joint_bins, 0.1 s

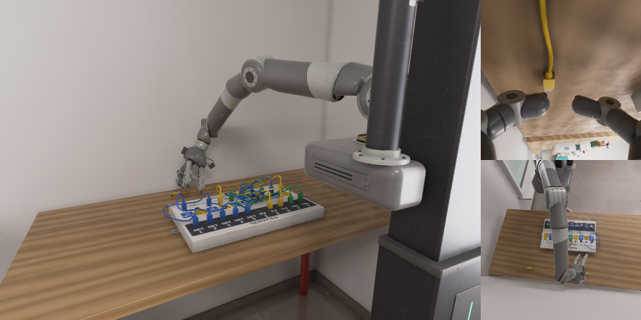R joints -26 73 -14 55 34 77 141, 684 388 44, -19 54 -82, -98 -18 11, 23, tips 0 -24 158, 30 125 157, 0 22 160, -30 124 157. Torso joints 812. Base. Camera -394 561 404, 90 -37 -23, -38 -92 -1

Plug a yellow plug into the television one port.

128 129 128 127 127 129 128 38 128 128 128 128 128 128 128 128 128 128 128 128 128 128 128 128
